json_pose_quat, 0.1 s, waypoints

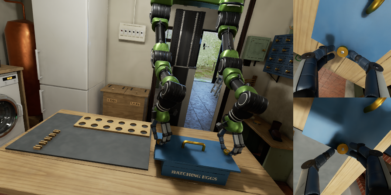R 646 -145 106, 12 9 -99, 80 59 15, 36, tips 0 -27 145, 12 26 147, -12 26 147. L 655 155 106, 14 7 -99, -92 -37 -15, 36, tips 0 27 145, 12 -26 146, -12 -26 146. Base. Camera 1277 -205 501, -95 -3 -32, -7 99 12
{"right": {"position": [0.646, -0.145, 0.106], "rotation": [0.033, 0.450, 0.890, 0.069], "gripper": 0.036, "thumb": [0.000, -0.027, 0.145], "index": [0.012, 0.026, 0.147], "middle": [-0.012, 0.026, 0.147]}, "left": {"position": [0.655, 0.155, 0.106], "rotation": [0.067, -0.826, 0.558, -0.039], "gripper": 0.036, "thumb": [0.000, 0.027, 0.145], "index": [0.012, -0.026, 0.146], "middle": [-0.012, -0.026, 0.146]}, "base": [0.000, 0.000, 0.000]}

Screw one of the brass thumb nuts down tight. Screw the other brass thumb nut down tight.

{"right": {"position": [0.648, -0.147, 0.106], "rotation": [-0.008, -0.094, 0.993, 0.071], "index": [0.012, 0.025, 0.147], "middle": [-0.012, 0.025, 0.146]}, "left": {"position": [0.656, 0.152, 0.107], "rotation": [0.072, -0.997, 0.030, -0.003], "thumb": [0.000, 0.026, 0.145], "index": [0.012, -0.025, 0.146]}, "base": [0.000, 0.001, 0.000]}
